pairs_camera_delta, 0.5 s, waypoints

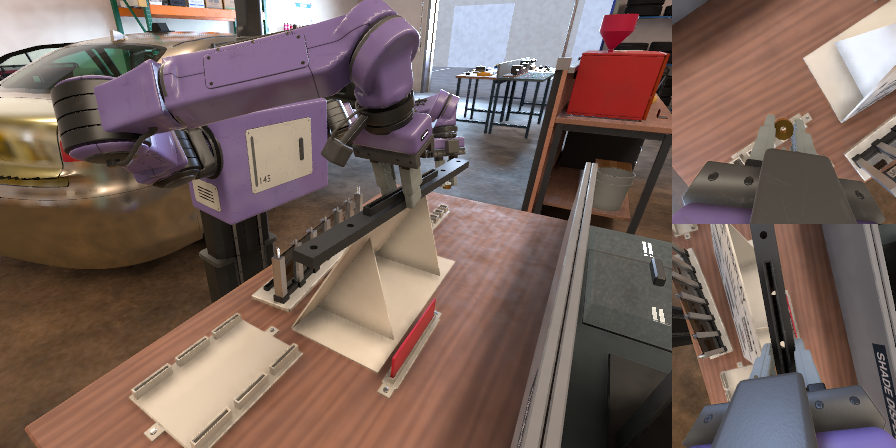R 95 -45 534, 26 69 68, 78 27 -56, 29. L 318 -120 1045, 9 99 13, -97 11 -20, 25. Base. Camera 537, -1 -89 -45

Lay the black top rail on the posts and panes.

R: position x=-35 y=-17 z=+21 rotation rx=+0.5 ry=+2.9 rz=+2.0 grip=-29 | L: position x=+0 y=+0 z=+0 rotation rx=+0.0 ry=+0.0 rz=-0.1 grip=-10 | base forward=+0 left=+0 turn_left=+0.0
